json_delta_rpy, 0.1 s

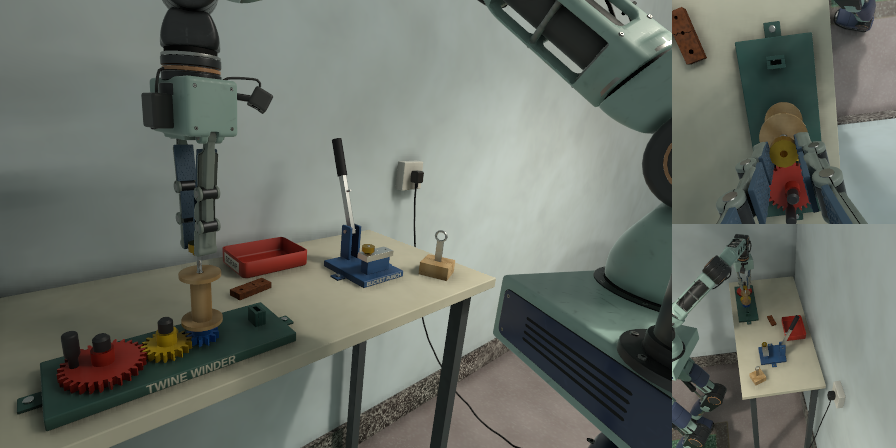R 228 510 163, -1 1 -100, -84 -54 0, 23. Camera -257 454 316, 93 -23 -27, -23 -97 5

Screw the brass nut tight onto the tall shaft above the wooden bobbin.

{"arm": {"position": {"x": 0.1, "y": 0.0, "z": -2.7}, "grip": 0.10}}
